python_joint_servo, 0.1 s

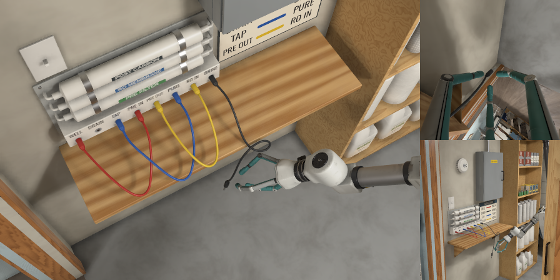R joints 85 54 -123 91 -10 3 -28, 679 -157 613, 46 55 -69, -88 39 -27, 35, tips 0 -24 200, 21 12 200, -21 12 200. Torso joints 218. Base. Camera 234 211 2092, 37 -21 -90, -49 -87 0
arm.servo_j([1.491, 0.939, -2.153, 1.583, -0.180, 0.060, -0.497])
arm.gripper.move(0.035)
arm.move_thumb(0.000, -0.024, 0.200)
arm.move_index(0.021, 0.012, 0.200)
arm.move_middle(-0.021, 0.012, 0.200)
torso.move(0.218)
base.move(0.000, 0.000, 0.000)

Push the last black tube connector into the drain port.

arm.servo_j([1.482, 0.931, -2.146, 1.569, -0.179, 0.072, -0.503])
arm.move_index(0.021, 0.013, 0.200)
arm.move_middle(-0.021, 0.012, 0.199)
